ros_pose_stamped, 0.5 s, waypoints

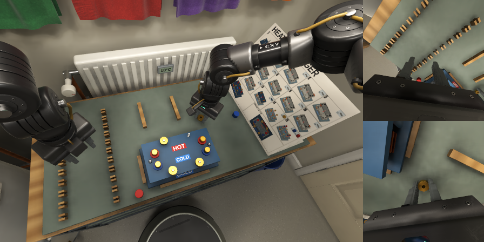R 548 -181 39, 0 0 -100, 82 57 0, 25. L 482 230 154, 0 0 -100, 57 -82 0, 46. Base. Camera 268 73 638, 42 -25 -87, -32 -94 12
right_pose: {position: {x: 0.5480, y: -0.1808, z: 0.0390}, orientation: {x: -0.461, y: -0.887, z: 0.000, w: 0.000}}
right_gripper: {position: 0.0251}
left_pose: {position: {x: 0.4824, y: 0.2298, z: 0.1541}, orientation: {x: -0.955, y: -0.298, z: 0.001, w: 0.001}}
left_gripper: {position: 0.0458}
base: {forward: 0.0000, left: 0.0000, turn_left: 0.000}

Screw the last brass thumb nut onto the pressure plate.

right_pose: {position: {x: 0.5014, y: -0.1263, z: 0.1332}, orientation: {x: -0.356, y: -0.934, z: 0.000, w: 0.002}}
right_gripper: {position: 0.0000}
left_pose: {position: {x: 0.4820, y: 0.2298, z: 0.1544}, orientation: {x: -0.955, y: -0.298, z: 0.001, w: 0.001}}
base: {forward: 0.0001, left: 0.0000, turn_left: 0.000}
